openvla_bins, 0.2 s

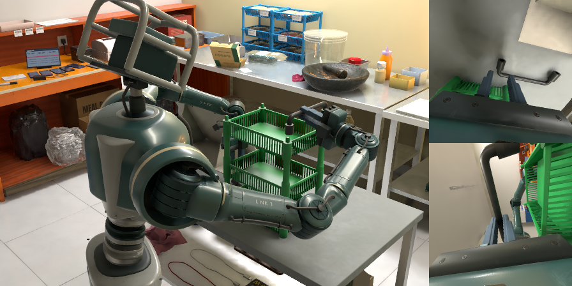R 257 -86 1398, -67 -46 58, -11 84 54, 13. L 81 79 1795, 3 92 39, 74 -28 62, 32. Base. Camera 1726, -1 -92 -40

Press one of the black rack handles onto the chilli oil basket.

128 128 128 128 128 128 0 128 142 134 128 128 129 74 128 128 128
